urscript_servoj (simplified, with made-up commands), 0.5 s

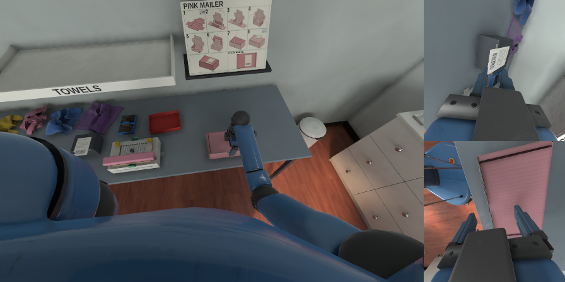R joints -22 19 87 6 -107 -83, 504 -16 113, -5 9 -99, 95 30 -2, 86. L joints 86 25 62 55 -70 10, 294 773 116, 79 26 -56, 53 18 83, 30. Torso joints 727. Base. Head 10 60. Camera 96 12 856, 49 9 -87, 17 -98 0
right: servoj([-0.3909, 0.3369, 1.5213, 0.1089, -1.8654, -1.4564])
right: rq_move(23)
left: servoj([1.4934, 0.4352, 1.0769, 0.9544, -1.2146, 0.1795])
left: rq_move(174)
set_torso([0.727])
set_base([0.000, 0.000, 0.0000])
set_head([0.1744, 1.0478])

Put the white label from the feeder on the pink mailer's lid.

right: servoj([-0.3904, 0.3353, 1.5242, 0.1091, -1.8662, -1.4567])
left: servoj([1.4209, 0.5389, 0.7987, 1.0139, -1.0590, 0.0631])
set_head([0.1728, 1.0476])
